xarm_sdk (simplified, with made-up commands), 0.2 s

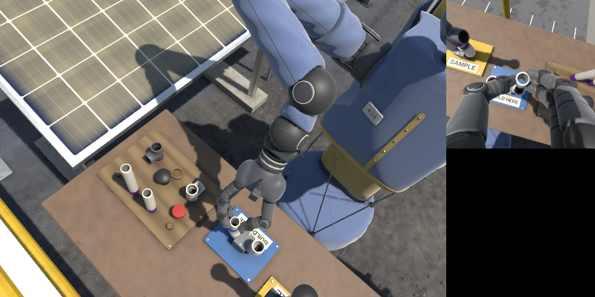R 723 -46 155, 53 16 -83, 35 -94 4, 15, tips 0 -18 175, 15 19 177, -15 20 177. Base. Camera 946 71 939, -36 -33 -87, -77 63 8
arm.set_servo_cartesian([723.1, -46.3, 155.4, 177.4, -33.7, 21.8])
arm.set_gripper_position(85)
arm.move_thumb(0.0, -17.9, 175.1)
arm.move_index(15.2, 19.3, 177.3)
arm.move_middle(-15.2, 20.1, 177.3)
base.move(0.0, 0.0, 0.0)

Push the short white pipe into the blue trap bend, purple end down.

arm.set_servo_cartesian([723.3, -46.2, 154.1, 177.4, -33.7, 21.8])
arm.set_gripper_position(2)
arm.move_thumb(0.0, 13.5, 158.4)
arm.move_index(15.2, -6.7, 166.3)
arm.move_middle(-15.2, -6.4, 165.7)
